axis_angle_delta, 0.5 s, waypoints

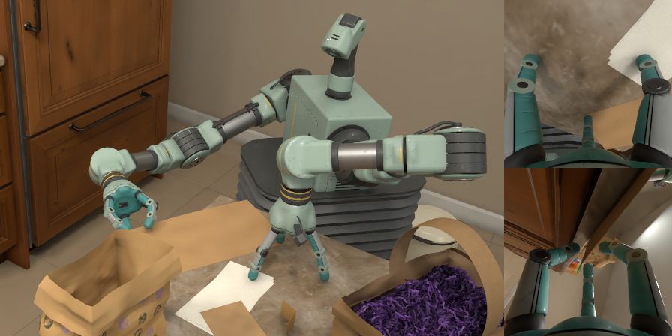R 562 259 909, -17 98 -10, 2 10 99, 35, tips 0 -23 147, 23 14 146, -23 14 146. L 281 424 924, -1 3 -100, 94 34 1, 142, tips 0 82 147, 72 -41 147, -72 -42 146. Camera 708 1364 1711, -29 -82 -49, -96 27 11

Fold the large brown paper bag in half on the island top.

right position: -0.1 0.7 -0.1; rotation: -0.39 0.15 -0.91 0.1; gripper: 1.8; thumb: 0.0 1.0 0.0; index: -0.7 -0.4 0.0; middle: 0.7 -0.4 0.0
left position: -0.1 0.0 -0.3; rotation: 1.00 -0.07 0.00 1.2; thumb: 0.0 0.0 0.0; index: 0.0 0.0 0.0; middle: 0.1 0.1 0.1
